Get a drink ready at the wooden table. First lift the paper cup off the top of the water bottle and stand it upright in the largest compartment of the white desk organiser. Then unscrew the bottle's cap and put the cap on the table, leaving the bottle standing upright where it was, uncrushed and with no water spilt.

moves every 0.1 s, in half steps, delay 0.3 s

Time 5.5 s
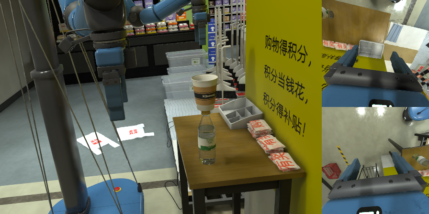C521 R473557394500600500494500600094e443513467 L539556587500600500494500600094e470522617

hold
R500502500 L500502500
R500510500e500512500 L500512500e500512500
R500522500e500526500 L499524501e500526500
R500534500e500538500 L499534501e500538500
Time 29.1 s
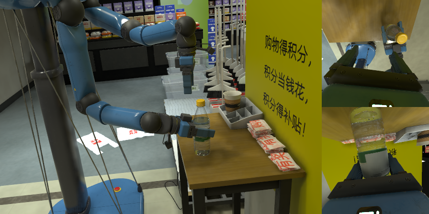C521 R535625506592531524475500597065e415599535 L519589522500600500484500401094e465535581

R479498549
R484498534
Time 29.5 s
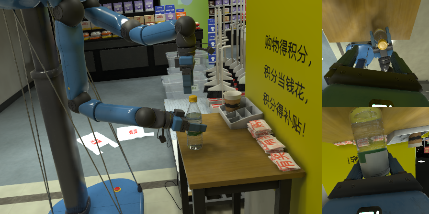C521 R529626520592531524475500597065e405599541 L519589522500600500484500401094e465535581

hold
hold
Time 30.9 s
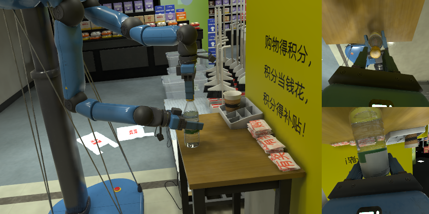C521 R527626524592531524474500597065e401598543 L520596522500600501483500401044e466532580

hold
L500500500500500500460
L500500500500500500460
L499498501500500500460
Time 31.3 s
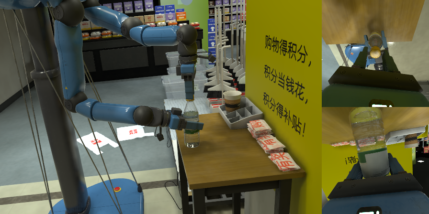C521 R527626524592531524474500597065e401598543 L520596522500600501483501401044e466533580

L499498501500500500460
hold
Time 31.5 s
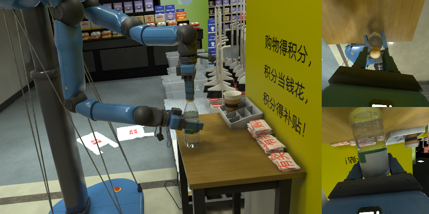C521 R527626524592531524474500597065e401598543 L520597522500600501483501401044e466532580

hold
L499498501500492500500
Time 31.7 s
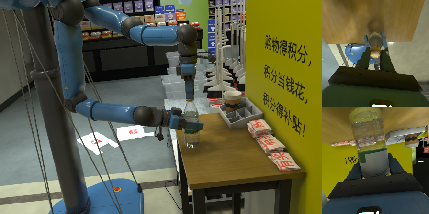C521 R527626524592531524474500597065e401598543 L520596522500600501483500401031e466532580

L499498501500476500500
R499498499497504500500 L500498500500456500500
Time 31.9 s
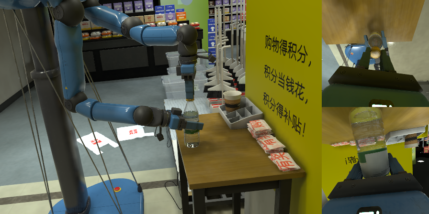C521 R527626524592531524474500597065e401598543 L520596522500600500483500401030e466532580

L500498500500436500500
L497498500500418500500
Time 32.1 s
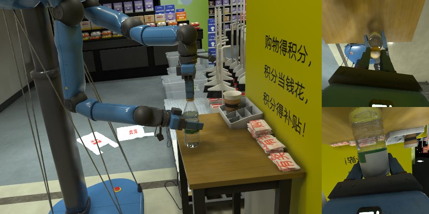C521 R527626524591531526473499596065e401598543 L520596522500600500487500401030e466532580

L497498500501400499500
L499498499500392500500
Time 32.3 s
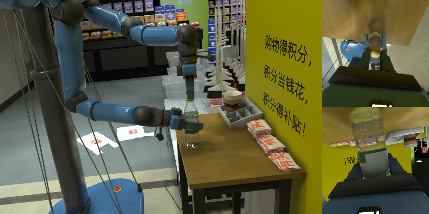C521 R527626524591531526473500596065e402598542 L520596522499600500505500400030e466532580

L499498499500390500500
L500498500500390500500
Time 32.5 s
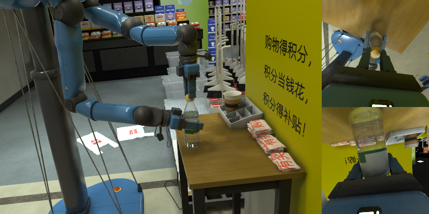C521 R527626524592531524475500597065e401598543 L520596522499600500537501407030e466532580

L499498499499392499500
L499498499499392499500
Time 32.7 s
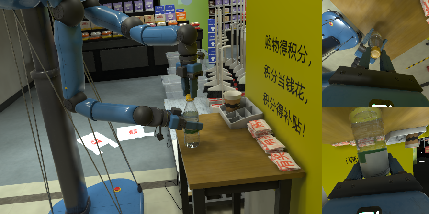C521 R527626524592531524475500597065e401598543 L520596522499600501572501430030e466532580

L499498499499390499500
R499496501 L500498497499390499500
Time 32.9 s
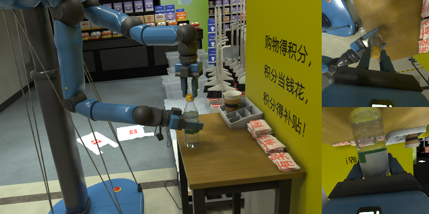C521 R527626524592532524475500597065e401598543 L520596522499600501594501465030e466532580

L501498499499392499500
L501498499499392499500
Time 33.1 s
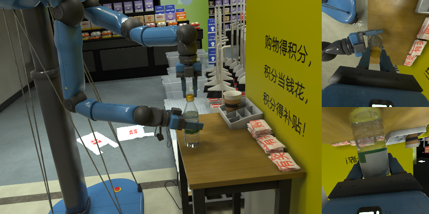C521 R527626524592531524475500597065e401598543 L519596522499600500600500506030e466534580

L501498499499390499500
L501498499499390499500
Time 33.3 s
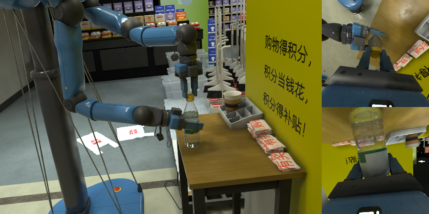C521 R527626524592531524475500597065e401598543 L519596522499600500589500546030e465534581

L501498499500392497500
L501498499501392499500
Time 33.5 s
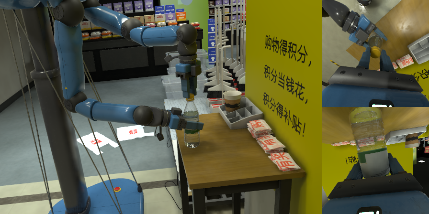C521 R527626524592531524475500597065e401598543 L519596522499600500563501577030e465534581

L501498499501390499500
L501498501501390499500
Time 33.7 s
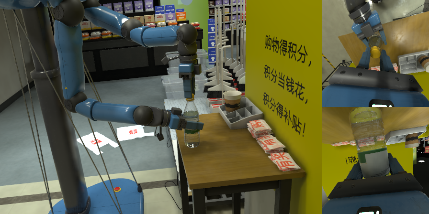C521 R527626524592531524475500597065e401598543 L519596522499600499526501596030e466534581

L501498501501392499500
L501498501501392499500
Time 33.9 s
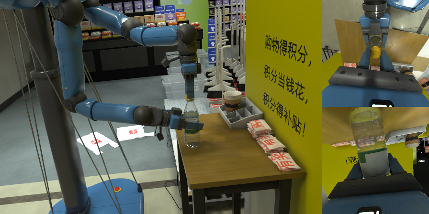C521 R527626524592531524475499597065e401598543 L519596522499600500486500599030e466534581

L499498501501390499500
L499498501501390499500
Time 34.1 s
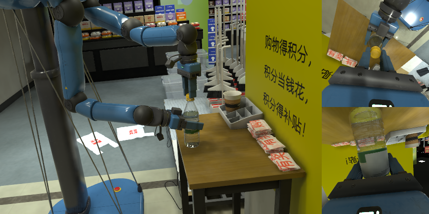C521 R527626524592532524475499597065e401598543 L520596522499600499447500585030e466534581

L499498501500392500500
L500498500500392500500
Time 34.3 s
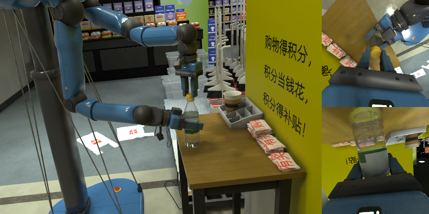C521 R527626524592532524475500597065e401598543 L520596522500600500417500556030e466534581

L500498500500390500500
L500496500500416500500
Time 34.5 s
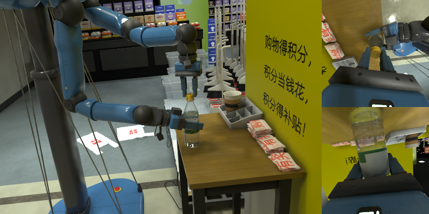C521 R527626524592532524475500597065e401598543 L520596522500600500402500518030e465534581

L499492501500460500500
hold
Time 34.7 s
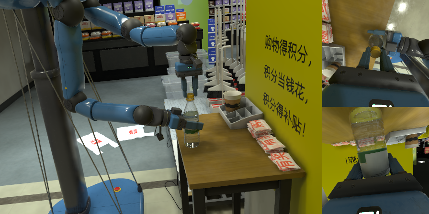C521 R527626524592532523475500597065e401598543 L520596522500600500403500477030e465534581

hold
L499498499
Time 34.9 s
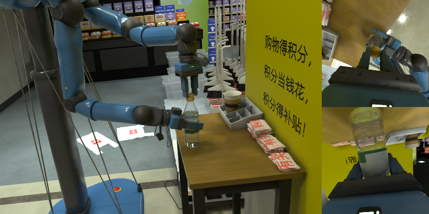C521 R527626524592532523475500597065e401598543 L520595522500600500412500452030e466534580

hold
hold
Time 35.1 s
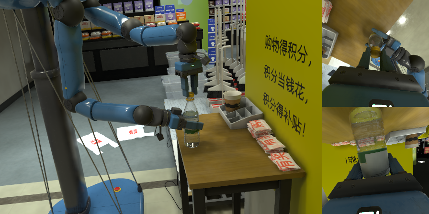C521 R527626524592532523475501597065e401598543 L520595522500600500413500451030e465534581

L499482501
L503468506
